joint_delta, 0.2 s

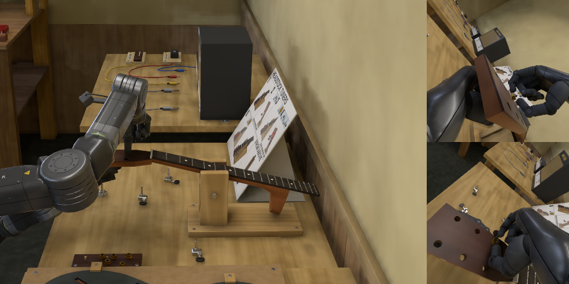R joints 109 18 -77 76 105 -72 -16, 550 38 195, 0 -1 -100, 25 97 -1, 7, tips 17 31 107, 18 63 108, 7 44 74, -10 40 66, -22 39 59. L joints 35 -1 -52 110 -77 -83 155, 536 41 171, 95 -19 25, -19 -98 -1, 5, tips 16 -32 124, 16 -60 125, 7 -45 62, -10 -43 56, -22 -42 51. Torso joints 175. Base. Camera 295 -1468 865, 28 88 -39, 96 -30 2

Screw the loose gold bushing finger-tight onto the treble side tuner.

R472417560324595342155497t500503500i500497500m500500500r500500500l500500499 L501499501500500501500495t507482494i502516494m500500500r500501500l500500500 B500500500
